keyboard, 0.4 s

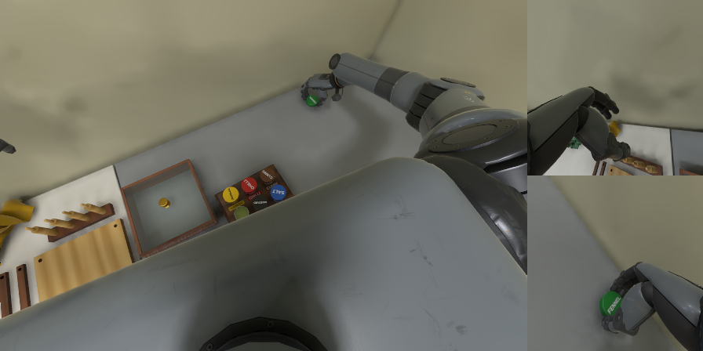R 195 726 609, -1 100 1, -79 -2 62, 44, tips 16 15 123, 26 75 124, 6 76 125, -13 40 59. L -531 380 221, -2 100 1, 91 2 -42, 58, tips 17 -10 123, 27 -84 125, 6 -84 124, -13 -40 67. Base. Head -23 69. Camera 748, 0 93 36, 100 0 0

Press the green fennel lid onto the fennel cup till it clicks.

R> a10 r64 s8 q7 x15 ring 0 0 -1 L> x1
